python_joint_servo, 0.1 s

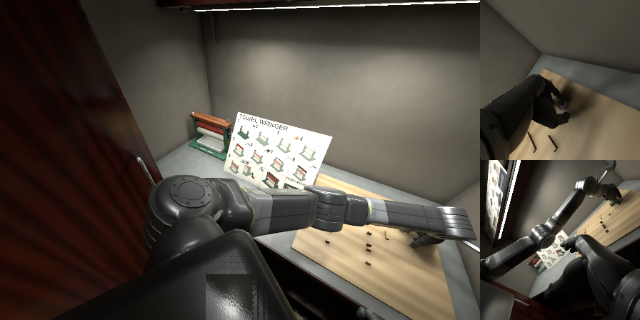R joints -31 12 -3 138 -86 58 -163, 198 -23 181, -28 96 6, 96 27 3, 96, tips 15 -12 123, 21 106 124, 4 106 125, -13 107 122, -28 104 102. L joints 65 -4 -60 37 26 -59 43, 669 1 25, 0 0 -100, -100 0 0, 20, tips 15 -22 124, 15 -71 126, 6 -44 74, -10 -41 66, -21 -39 60. Torso joints 391. Base. Head 63 41. Camera 29 74 591, 34 67 -66, 89 -45 0
right.servo_j([-0.547, 0.214, -0.049, 2.416, -1.503, 1.007, -2.847])
right.gripper.move(0.096)
right.move_thumb(0.015, -0.012, 0.123)
right.move_index(0.021, 0.106, 0.124)
right.move_middle(0.004, 0.106, 0.125)
right.move_ring(-0.013, 0.107, 0.122)
right.move_little(-0.028, 0.104, 0.102)
left.servo_j([1.138, -0.078, -1.043, 0.652, 0.447, -1.027, 0.756])
left.gripper.move(0.020)
left.move_thumb(0.015, -0.022, 0.124)
left.move_index(0.015, -0.071, 0.126)
left.move_middle(0.006, -0.044, 0.074)
left.move_ring(-0.010, -0.041, 0.066)
left.move_little(-0.021, -0.039, 0.060)
torso.move(0.391)
base.move(0.000, 0.000, 0.000)
head.move(1.100, 0.720)

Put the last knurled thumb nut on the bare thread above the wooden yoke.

left.gripper.move(0.015)
left.move_thumb(0.015, -0.026, 0.124)
left.move_index(0.015, -0.066, 0.126)
left.move_ring(-0.010, -0.040, 0.066)
